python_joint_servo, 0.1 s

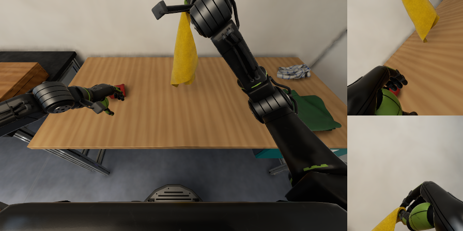R joints 70 13 -43 103 -1 -81 45, 625 -48 1249, 76 3 -64, 64 2 77, 0, tips 17 44 122, 20 58 125, 2 49 127, -13 47 122, -27 49 109. L joints 59 75 -65 129 51 -53 42, 448 239 969, 16 -6 -99, -92 34 -17, 60, tips 15 -10 125, 21 -84 126, 4 -85 125, -12 -85 122, -27 -87 109. Torso joints 429. Base. Head 0 54. Camera 96 2 1388, 58 0 -81, 0 -100 0
right.servo_j([1.228, 0.228, -0.756, 1.806, -0.012, -1.412, 0.784])
right.gripper.move(0.000)
right.move_thumb(0.017, 0.044, 0.122)
right.move_index(0.020, 0.058, 0.125)
right.move_middle(0.002, 0.049, 0.127)
right.move_ring(-0.013, 0.047, 0.122)
right.move_little(-0.027, 0.049, 0.109)
left.servo_j([1.031, 1.301, -1.134, 2.260, 0.896, -0.932, 0.736])
left.gripper.move(0.060)
left.move_thumb(0.015, -0.010, 0.125)
left.move_index(0.021, -0.084, 0.126)
left.move_middle(0.004, -0.085, 0.125)
left.move_ring(-0.012, -0.085, 0.122)
left.move_little(-0.027, -0.087, 0.109)
torso.move(0.429)
base.move(0.000, 0.000, 0.000)
head.move(-0.001, 0.948)

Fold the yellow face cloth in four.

right.servo_j([1.226, 0.230, -0.755, 1.805, -0.011, -1.409, 0.784])
right.move_thumb(0.019, 0.068, 0.110)
right.move_index(0.020, 0.043, 0.119)
right.move_middle(0.005, 0.039, 0.120)
right.move_ring(-0.013, 0.048, 0.122)
left.servo_j([1.032, 1.299, -1.134, 2.259, 0.895, -0.934, 0.736])
left.gripper.move(0.059)
left.move_ring(-0.013, -0.085, 0.122)
left.move_little(-0.028, -0.087, 0.109)
